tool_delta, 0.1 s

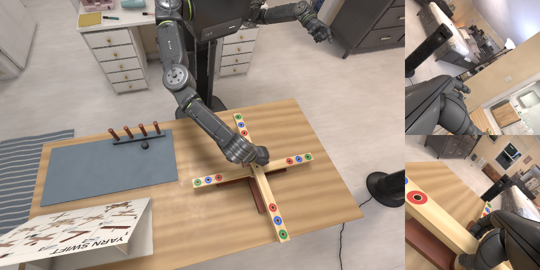R 201 660 262, 2 100 1, 97 -2 23, 26, tips 13 19 104, 20 58 105, 5 58 106, -9 36 47, -18 35 43. L 517 499 765, -36 -3 -93, -91 -19 36, 61, tips 13 11 103, 13 -89 104, 5 -37 62, -8 -34 56, -18 -33 50. Base. Camera 767, 1 88 48, 100 -1 0

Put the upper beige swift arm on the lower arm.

R501500507501500499485t502529489i499485496m500485493r500500500l500500500 L500500500500500500499t500500500i500500500m500500500r500500500l499500500
